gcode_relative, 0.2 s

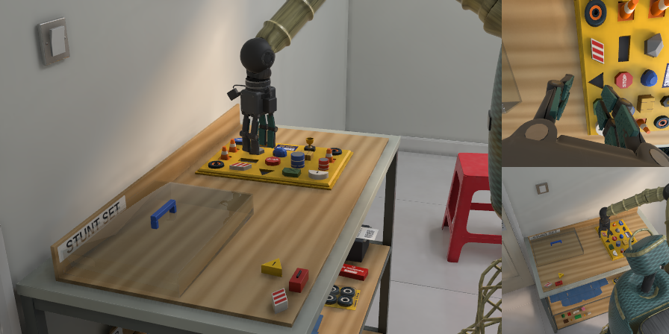R 746 -145 916, 1 0 -100, -43 -90 0, 51. Camera 295 1398 1512, 27 -88 -38, -96 -28 -3

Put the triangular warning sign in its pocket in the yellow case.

G91 G1 X-18.2 Y52.9 Z-0.1 A-0.2 B0.0 C17.4 S50.6
